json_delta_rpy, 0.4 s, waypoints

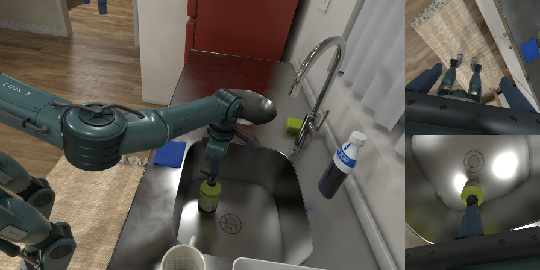R 521 -470 935, 0 0 -100, -82 -57 1, 0. L 416 -9 1253, 0 0 -100, 0 -100 0, 110. Camera 139 -800 1450, 54 56 -63, 77 -63 10

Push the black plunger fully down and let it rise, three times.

{"right": {"position": {"x": 0.4, "y": 0.3, "z": -36.2}, "rotation": {"roll": -0.2, "pitch": 0.2, "yaw": 0.1}}, "left": {"position": {"x": 0.2, "y": -0.1, "z": -0.1}}}
